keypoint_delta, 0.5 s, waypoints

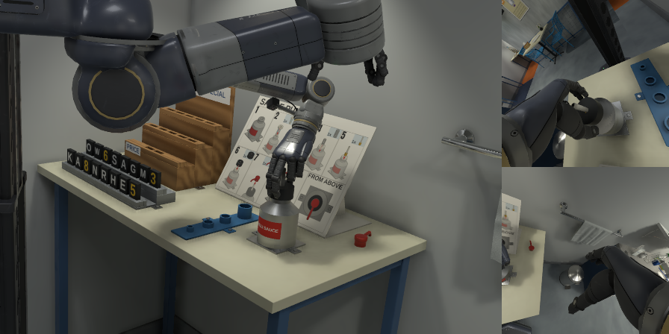R 183 154 1134, 0 100 0, 98 0 22, 96, tips 15 -12 123, 21 106 124, 4 106 125, -13 107 122, -28 104 102. L 110 450 1361, 0 100 0, 48 0 88, 67, tips 16 -6 125, 24 -88 125, 7 -87 126, -10 -41 60, -22 -40 54. Base. Camera 589, 2 29 96, 100 -8 0

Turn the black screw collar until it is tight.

R499499500 L500499500411500500590500498t500501500i500499500m500499500r500500506l501501505 B500500500
